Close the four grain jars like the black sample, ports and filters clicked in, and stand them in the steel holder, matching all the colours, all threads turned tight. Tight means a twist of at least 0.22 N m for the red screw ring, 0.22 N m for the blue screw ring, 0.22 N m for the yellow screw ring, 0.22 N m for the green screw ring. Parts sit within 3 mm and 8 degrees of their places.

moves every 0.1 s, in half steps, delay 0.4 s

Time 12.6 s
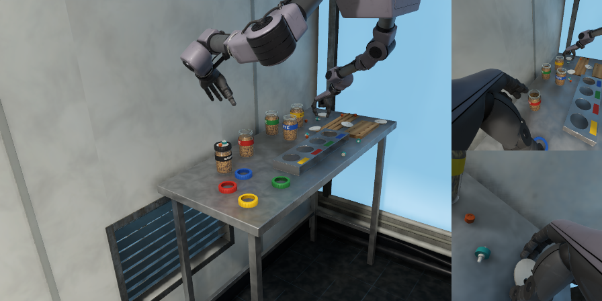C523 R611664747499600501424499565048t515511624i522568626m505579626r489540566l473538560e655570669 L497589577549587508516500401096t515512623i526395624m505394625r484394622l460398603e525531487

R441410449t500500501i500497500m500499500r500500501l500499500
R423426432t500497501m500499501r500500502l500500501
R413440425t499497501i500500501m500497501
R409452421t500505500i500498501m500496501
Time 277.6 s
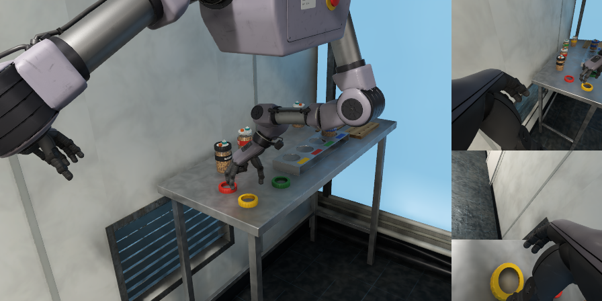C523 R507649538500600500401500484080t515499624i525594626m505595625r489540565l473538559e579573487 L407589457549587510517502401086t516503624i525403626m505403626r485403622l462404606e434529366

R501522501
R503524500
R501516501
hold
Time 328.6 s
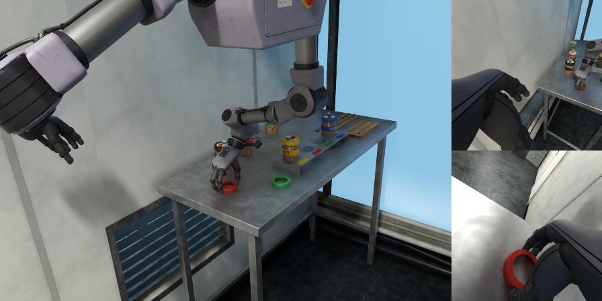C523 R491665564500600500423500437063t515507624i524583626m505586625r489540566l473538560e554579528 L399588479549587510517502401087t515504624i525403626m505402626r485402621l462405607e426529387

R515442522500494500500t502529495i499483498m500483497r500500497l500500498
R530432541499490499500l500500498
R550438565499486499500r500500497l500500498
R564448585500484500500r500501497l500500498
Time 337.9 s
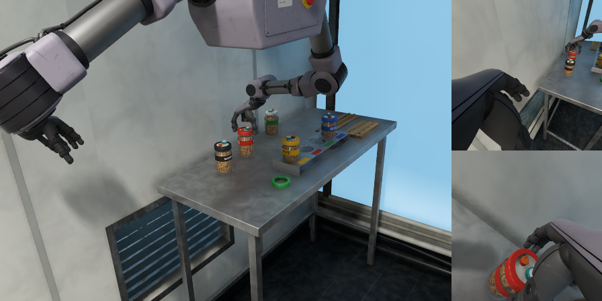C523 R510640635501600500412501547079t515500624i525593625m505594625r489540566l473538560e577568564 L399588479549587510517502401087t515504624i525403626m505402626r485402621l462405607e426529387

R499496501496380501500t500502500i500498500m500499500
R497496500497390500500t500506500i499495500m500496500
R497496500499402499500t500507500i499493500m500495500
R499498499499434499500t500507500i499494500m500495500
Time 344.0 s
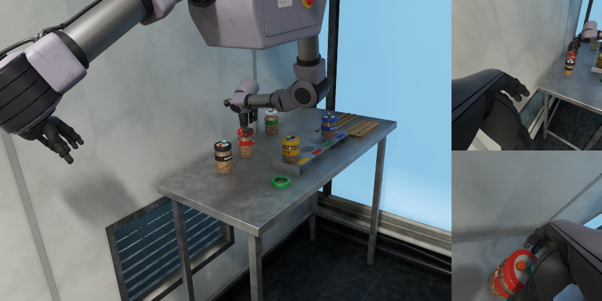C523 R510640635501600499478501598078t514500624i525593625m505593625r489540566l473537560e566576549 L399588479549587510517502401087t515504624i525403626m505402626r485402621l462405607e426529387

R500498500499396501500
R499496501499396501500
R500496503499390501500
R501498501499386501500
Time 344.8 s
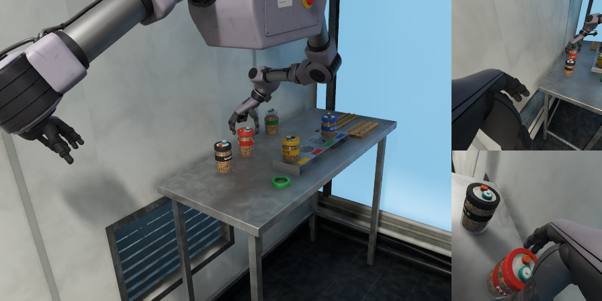C523 R510640635501600501402501482078t514500624i525593625m505593625r489540566l473537560e568564578 L399589479549587510517502401087t515504624i525403626m505402626r485402621l462405607e426529387

R499498496497448497500t500506500i500495500m500495500
R499498496497480497500t500506500i500495500m500495500
R501500499i500495500m500495500
Rt500505500i500495500m500495500
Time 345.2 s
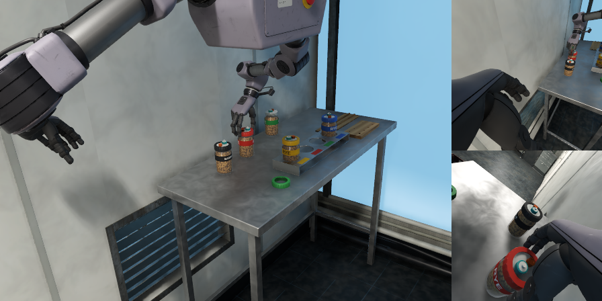C523 R510640636499600501443501418072t515504624i524590625m505590625r489540566l473537560e542558590 L399588479549587510517502401087t515504624i525403626m505402626r485402621l462405607e426529387

Rt500507500i500497500m500497500
Rt501523498i499490500m500490499r500501498l500500498
Rt502537492i499483498m500484496r500500497
Rt503541490i498480497m500481495l500500497
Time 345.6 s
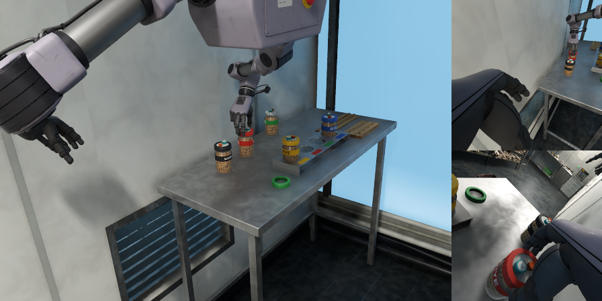C523 R510639635500600500457500410062t515508624i524585625m505585625r489540566l473537560e537556591 L399588479549587510517502401087t515504624i525403626m505402626r485402621l462405607e426529387

Rt504541489i498478497m500479495r500500497
Rr500500497l500500498
Rm500479495l500500498
R502506496r500500497l500500498
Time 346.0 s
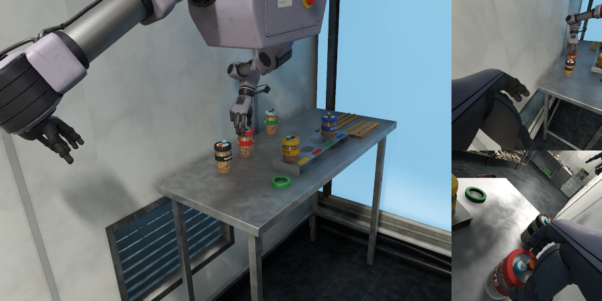C523 R510639635500600500457500410058t514511624i524584625m505584625r489540563l473537558e537556591 L399588479549587510517502401087t515504624i525403626m505402626r485402621l462405607e426529387

R503512494
R504516493r500501497l500501498
R505518490500506500500
R505520490501532499500
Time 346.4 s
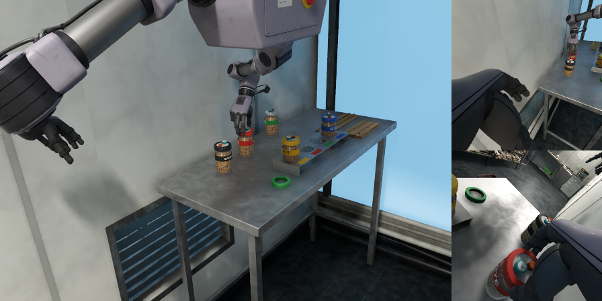C523 R510640635500600500457500410058t514511624i524584625m505584625r489540560l473537555e537556591 L399588479549587510517502401087t515504624i525403626m505402626r485402621l462405607e426529387

R506520492501562499500t504541489r500501499l500501498
R507520490500590500500
R507518490500604500500
R507518490500610500500r500501499l500501499
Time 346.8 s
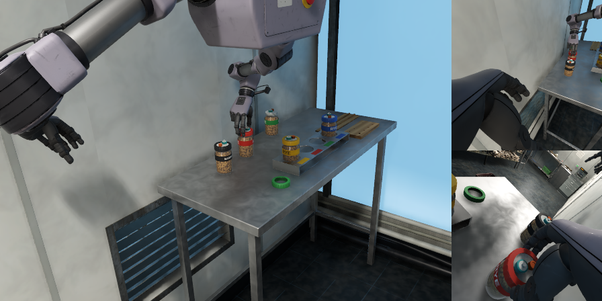C523 R510640635500600500449500414057t514512624i524584625m505584625r488541557l473538553e541558589 L399589479549587510517502401087t515504624i525403626m505402626r485402621l462405607e426529387

R506520492500612500500
R506520492500612500500
R506518492500606500500
R506518492500604500500
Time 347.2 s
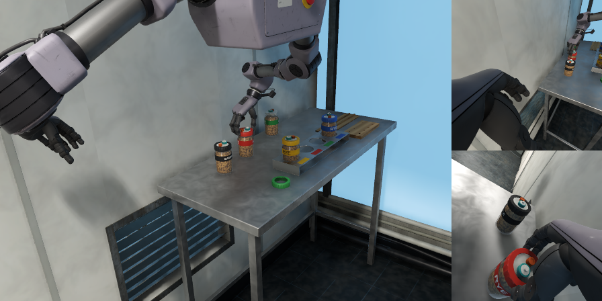C523 R510640635501600500406501466057t513512624i524584625m505584625r488542556l472539551e566564579 L399589479549587510517502401087t515504624i525403626m505402626r485402621l462405607e426529387

R506518492500602500500
R506518492500602500500
R506518492499602499500
R506518492499604499500
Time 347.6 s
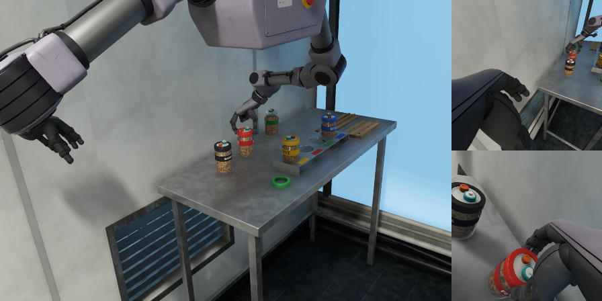C523 R510640635500600500409500541057t513512624i524584625m505584625r488543556l472540551e578568563 L399589479549587510517502401087t515504624i525403626m505402626r485402621l462405607e426529387

R505518490500606497500
R505518490500604497500
R503518492499594499500
R503518492499566499500
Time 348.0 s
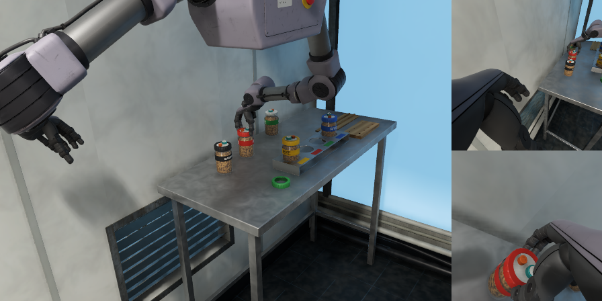C523 R510640635499600499460500592057t513512624i524584625m505584625r488543556l472540551e570575549 L399588479549587510517502401087t515504624i525403626m505402626r485402621l462405607e426529387

R503518492499534499500
hold
hold
hold
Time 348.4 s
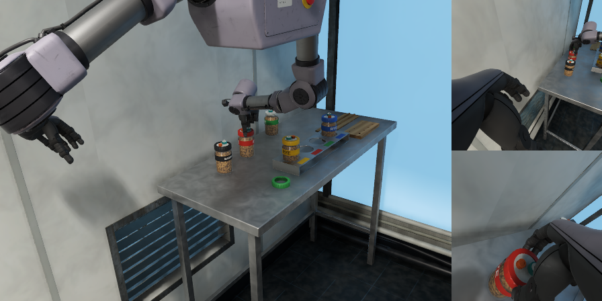C523 R510640635499600501522500598057t512512624i524584625m505585625r488543556l472540551e555578546 L399588479549587510517502401087t515504624i525403626m505402626r485402621l462405607e426529387

R502506496
R500496500
R499478501499494499500
R497460503501484499500
R499442501503464497500
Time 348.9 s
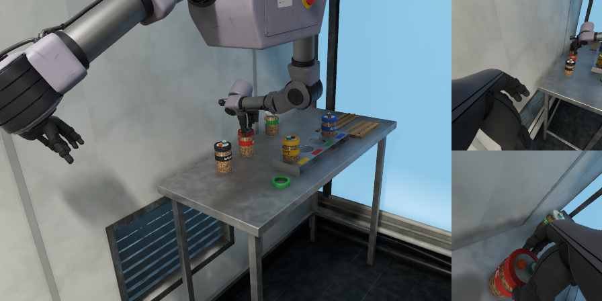C523 R510640635499600501526500597057t512512624i524584625m505585625r488543556l472540551e554578546 L399589479549587510517502401087t515504624i525403626m505402626r485402621l462405607e426529387

R499432499506444497500
R497434494506434497500
R496440490506432497500
R493444487507432499500
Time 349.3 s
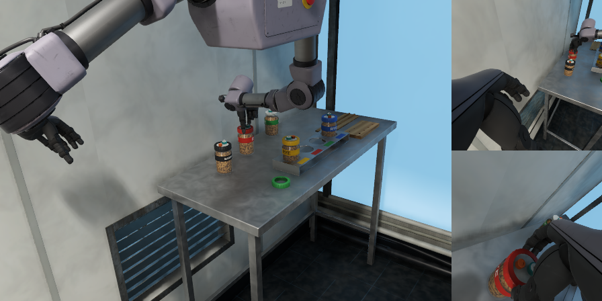C523 R509633635500600501513499599058t513512624i524584625m505585625r488543556l472540551e558578546 L399588479549587510517502401087t515504624i525403626m505402626r485402621l462405607e426529387

R492448483508434500500
R492452480507434502500
R489454477507432502500
R489458474506432503500
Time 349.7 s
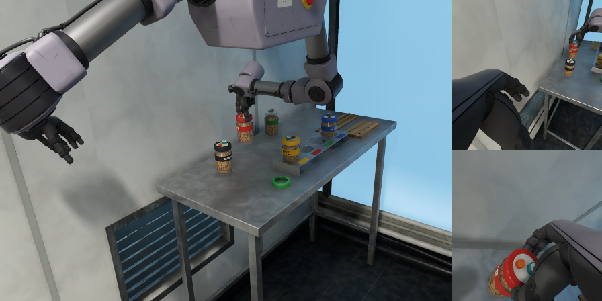C523 R509621633501600506465495594058t513512624i524584625m505585625r488543556l472540551e573575547 L399588479549587510517502401087t515504624i525403626m505402626r485402621l462405607e426529387

R487462471505432506500
R487468468505434506500
R485472467504434504500
R484474466503432506500t504541489
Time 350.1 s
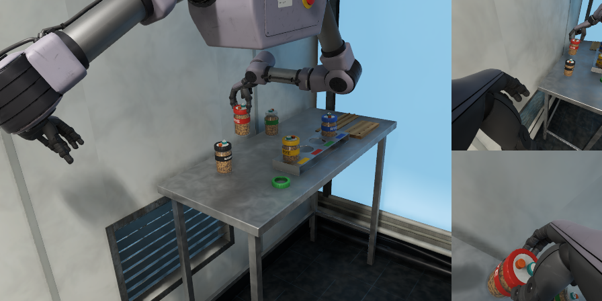C523 R506612628497599511425490566058t513512624i524584625m505584625r488543556l472540551e589567554 L399588479549587510517502401087t515504624i525403626m505402626r485402621l462405607e426529387

R484476466503432506500
R483480464503434509500
R481484460501434507500
R483486461501434507500
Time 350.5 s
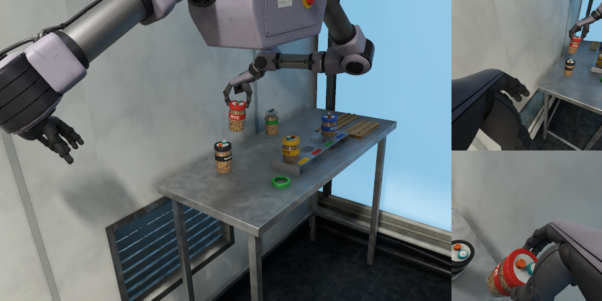C523 R503606621488599511403486522058t513512624i524584625m505584625r488543556l472540551e599554566 L399588479549587510517502401087t515504624i525403626m505402626r485402621l462405607e426529387

R480486461500432508500
R479488460500432508500
R477490458497432508500
R479490457496434507500
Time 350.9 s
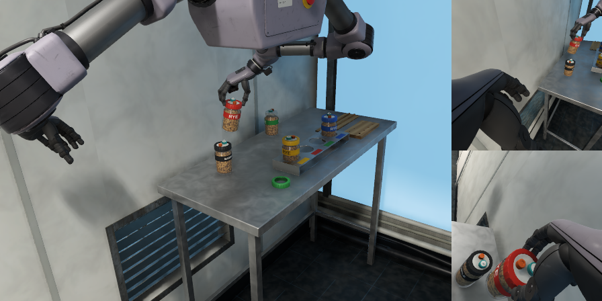C523 R499603612480598506405482475058t512512624i524584625m505585625r488543556l472540551e600548575 L399588479549587510517502401087t515504624i525403626m505402626r485402621l462405607e426529387

R475490455496434507500
R475494453497434506500
R473500451496436504500
R479508463494446503500
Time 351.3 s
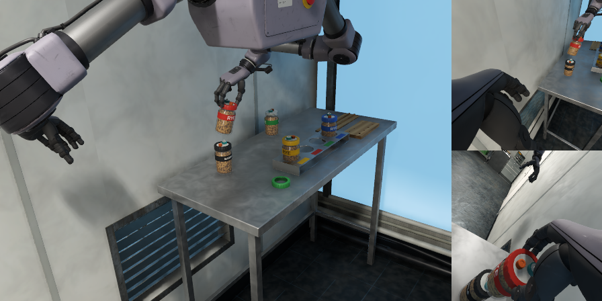C523 R495601603474596494429476433058t512512624i524584625m505585625r488543556l472540551e588555578 L399588479549587510517502401087t515504624i525403626m505402626r485402621l462405607e426529387

R485516478496462501500
R493512490497478500500
R496504496497490500500
R500500500
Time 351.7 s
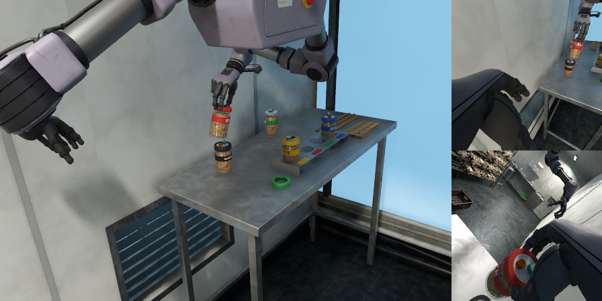C523 R490601593476595480466473410058t512512624i524584625m505585625r488543556l472540551e568567574 L399588479549587510517501401087t515504624i525403626m505402626r485402621l462405607e426529387

hold
R500498500500500500500
hold
hold
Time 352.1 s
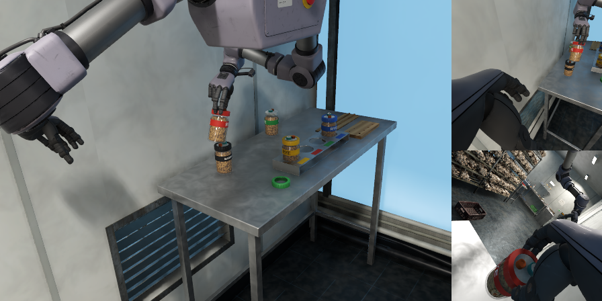C523 R489603591478595476476471407058t512512624i524584625m505585625r488543556l472540551e561569572 L399588479549587510517502401087t515504624i525403626m505402626r485402621l462405607e426529387

hold
hold
B499499500
B494495500
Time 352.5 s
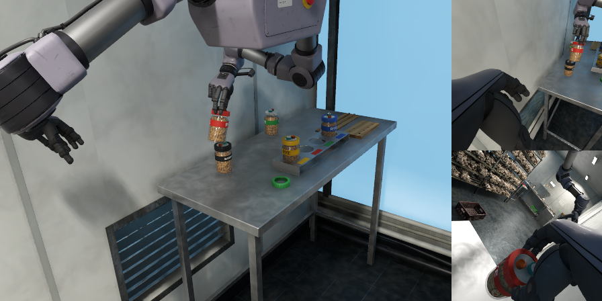C523 R489603591478595477476471407058t512512624i524584625m505585625r488543556l472540551e561569572 L399588479549587510517502401087t515504624i525403626m505402626r485402621l462405607e426529387

B484488500
B472479500
B461472500
B454467500
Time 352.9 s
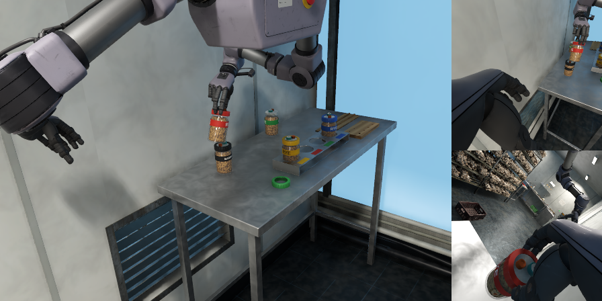C523 R490603591478595477476471407057t512512624i524584625m505585625r488543556l472540551e562569572 L400588479549587510517502401087t515504624i525403626m505402626r485402621l462405607e427529387

B451464500
B450463499
B454466499
B461471500
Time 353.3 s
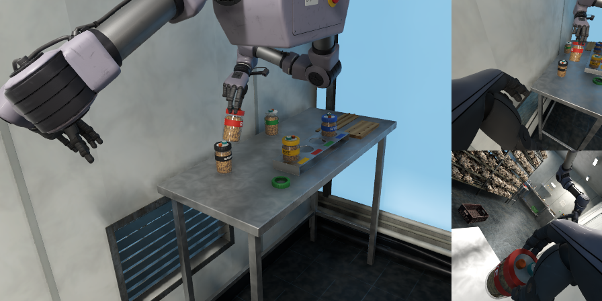C523 R508603589478595477476471407057t512512624i524584625m505585625r488543556l472540551e580569571 L418588477549587510517502401087t515504624i525403626m505402626r485402621l462405607e445529386

B470478500
B481486500
hold
hold
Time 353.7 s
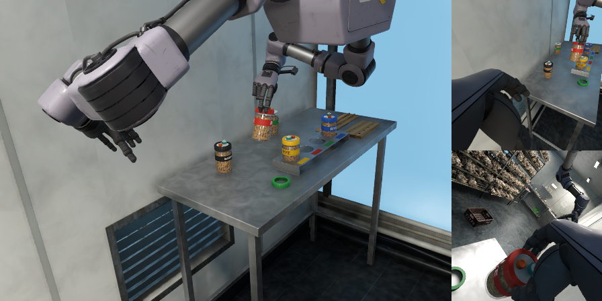C523 R533603588478595477475471407057t512512624i524584625m505585625r488543556l472540551e605569569 L443589476549587510517502401087t515504624i525403626m505402626r485402621l462405607e469529384

hold
hold
hold
hold
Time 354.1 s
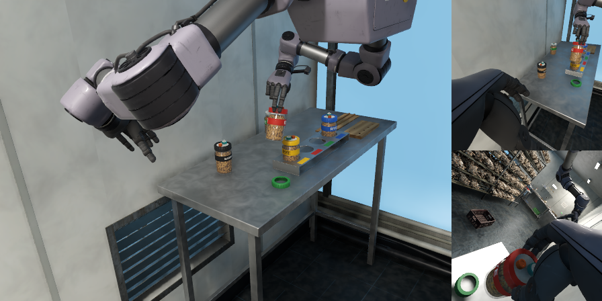C523 R539603587478595477475471407057t512512624i524584625m505585625r488543556l472540551e611569568 L448588475549587510517502401087t515504624i525403626m505402626r485402621l462405607e475529384

hold
hold
hold
R486492505499502501500 L502504520502496496500
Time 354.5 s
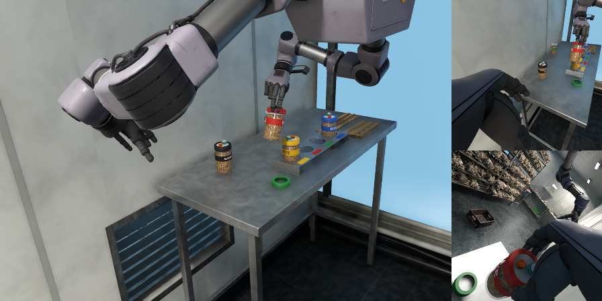C523 R538603587478595477475471407057t512512624i524584625m505585625r488543556l472540551e610569568 L448588475549587510517502401087t515504624i525403626m505402626r485402621l462405607e475529384

R467490512500506503500 L504512543502492490500
R437496521500508503500 L508522570502486482500
R410506521498510504500 L510532587502480473500
R386508516498510504500 L511540602508474465500
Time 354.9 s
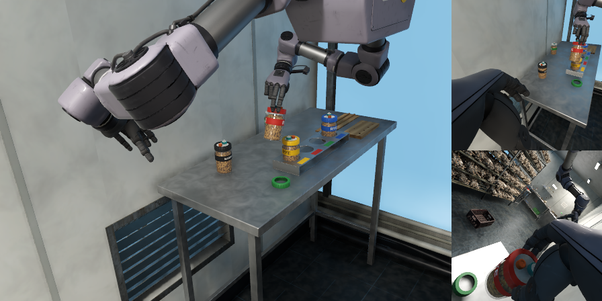C523 R537603587478595476475471408058t512512624i524584625m505585625r488543556l472540551e610569569 L448589476550586510518502402087t515504624i525403626m505402626r485402621l462405607e476532385

R377504506499508501500 L512544612511470459500
R373496490499502501500 L513548614513468458500
R372488480499498501500 L515548612517466459500
R374480468500494500500 L518552612518466461500
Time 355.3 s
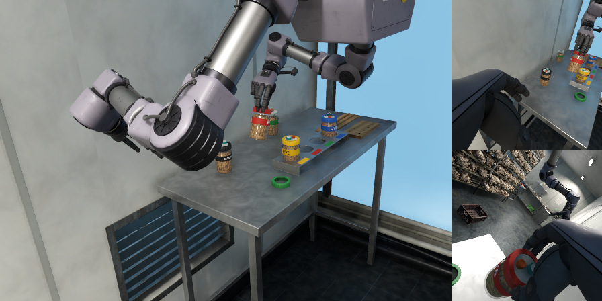C523 R520604591474594477470470410057t512512624i524584625m505585625r488543556l472540551e591570568 L451595494563575521532500405087t515504624i525403626m505402626r485402621l462405607e485558404

R384474458501492499500 L515550609519470465500
R401478456503490497500 L516548611518474472500
R422490461503490497500 L518546612513480482500
R454520474501494499500 L519546614507488490500
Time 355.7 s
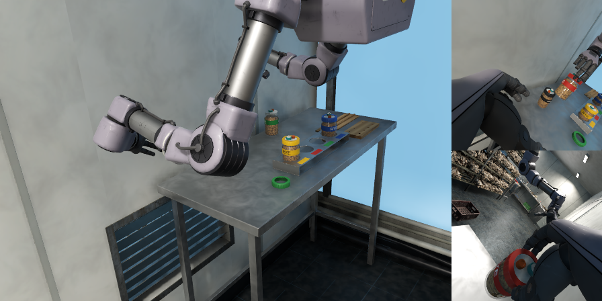C523 R493602588475594476470468410057t512512624i524584625m505585625r488543556l472540551e564564565 L455604519575549544552497415087t515504624i525403626m505402626r485402621l462405607e496573428

R479548489 L522548617
R497554500500500500500 L526544615
R504538502 L532542607
R503522500 L534538594
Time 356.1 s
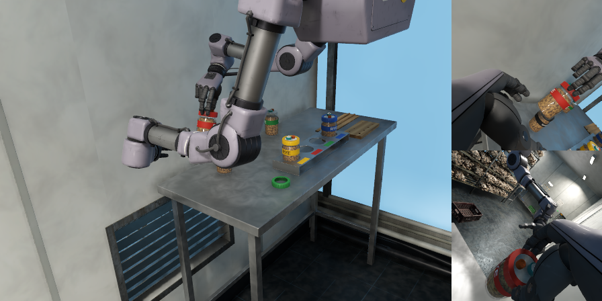C523 R476602579478594475476470408057t512512624i524584625m505585625r488543556l472540551e547555561 L458614543574532559563496423087t515504624i525403626m505402626r485402621l462405607e501576450

R501508501 L535532572
L531524550
L524516532
L517510515
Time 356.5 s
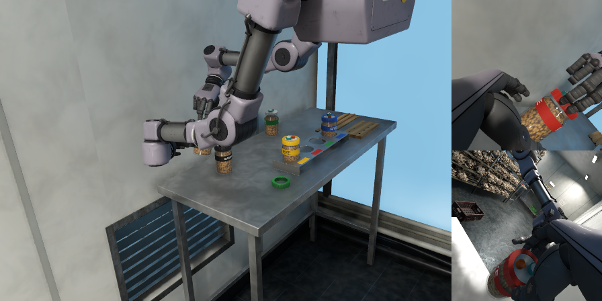C523 R476611579479595475476470408057t512512624i524584625m505585625r488543556l472540551e546554562 L465622566574531559563496423087t515504624i525403626m505402626r485402621l462405607e499571471

hold
L501502501
hold
hold
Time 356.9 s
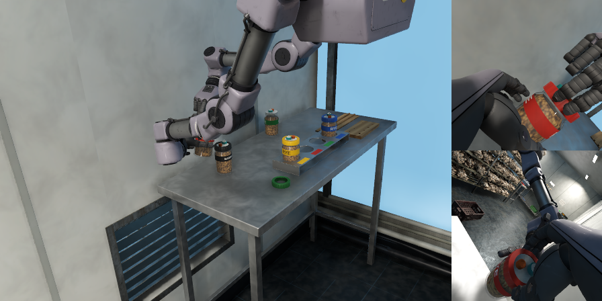C523 R476611579478595475476471408057t512512624i524584625m505585625r488543556l472540551e546554562 L471626574574532559564496423087t515504624i525403626m505402626r485402621l462405607e499569478

hold
hold
hold
R499498501
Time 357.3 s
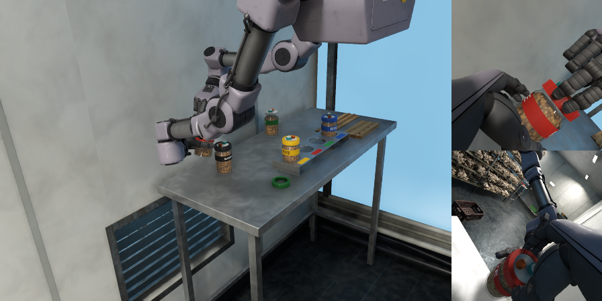C523 R476611579478595475476470408057t512512624i524584625m505585625r488543556l472540551e546554562 L471626574574532559564496423087t515504624i525403626m505402626r485402621l462405607e499568478

L497498500
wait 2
L500500500
hold
Lt500497500i500502500m500503500r500504500l501503501
Lt500495500i500503500m500504500r501506500l501504502
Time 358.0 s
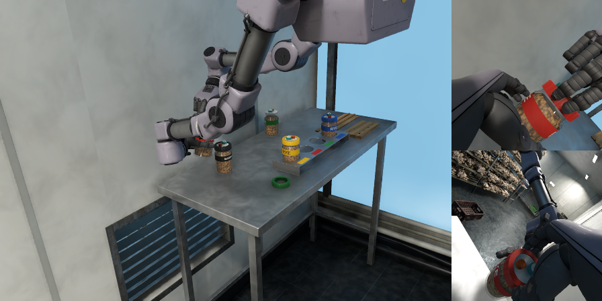C523 R476611579478595475476470408057t512512624i524584625m505585625r488543556l472540551e546553562 L470626574574532559564496423087t515504624i525403626m505402626r485402621l462405607e499568478

Lm500504500l501503501
Lt500496500i500503500m500504500r501506500l500502501
Lt500495500m500504500r501506500l501504501
Li500503500m500505500r501506500l502507501
Lt500496500m500505500r500505500l502508501
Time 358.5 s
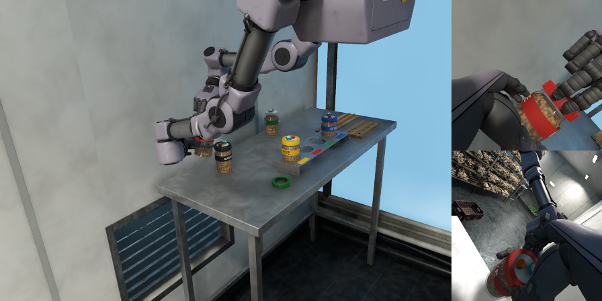C523 R476611579478595475476470408057t512512624i524584625m505585625r488543556l472540551e546553562 L471626574574532559564496423079t515500624i525405626m505406626r485407621l462408608e499568478

Lt500496500i500503500m500505500r500505500l501506500
Lt500496500m500505500r500505500l501505500
Lt500496500i500503500m500505500r500505500l501505500
Lt500501500m500505500r500500501l501505500
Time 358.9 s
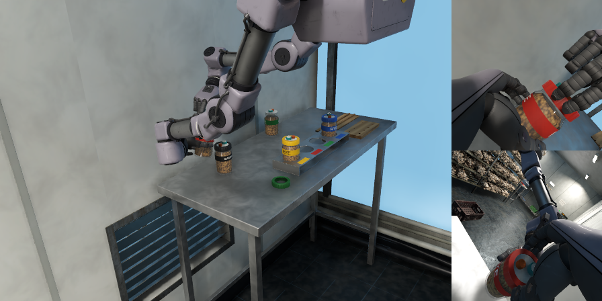C523 R476611579478595475476470408057t512512624i524584625m505585625r488543556l472540551e546553562 L471626574574532559564496423070t515495624i525408626m505411626r486414621l464415609e499568478

Li500503500m500505500l501505500
Lm500500499r500499500l501505500
Li500502499l501505500
Li500503500l500501500
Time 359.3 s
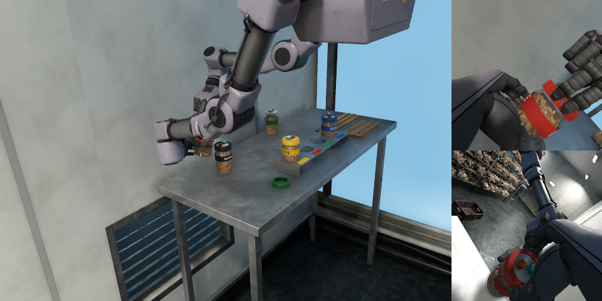C523 R476611579478595475476470408057t512512624i524584625m505585625r488543556l472540551e546553562 L471626574574532559564496423065t515494624i524412626m505416626r486418622l465422609e499569478

Li500504500
Li500505500
R499498501500504500500t506543488i498478497m500477493
R500498500497512497500 Lt500498500i500500499l499496500
R500498500496518496500 Lt501482500i499507500m500504500r500502500
